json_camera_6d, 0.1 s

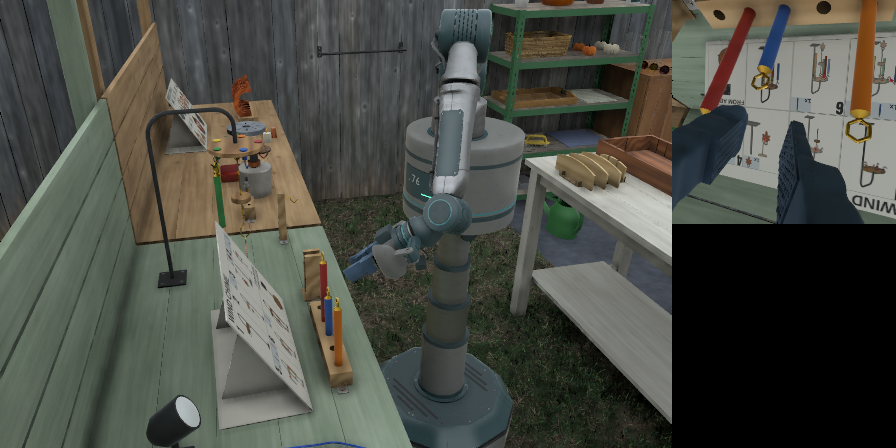R 35 105 1199, -74 50 46, -24 45 -86, 28. Base. Camera 1676, -2 -89 -45
{"arm": {"position": [0.035, 0.105, 1.199], "rotation": [0.634, 0.743, 0.212, -0.239, 0.450, -0.860], "gripper": 0.028}, "base": [0.000, 0.000, 0.000]}

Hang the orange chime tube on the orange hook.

{"arm": {"position": [0.054, 0.147, 1.167], "rotation": [0.688, 0.707, 0.160, -0.256, 0.443, -0.859], "gripper": 0.028}, "base": [0.000, 0.000, 0.000]}
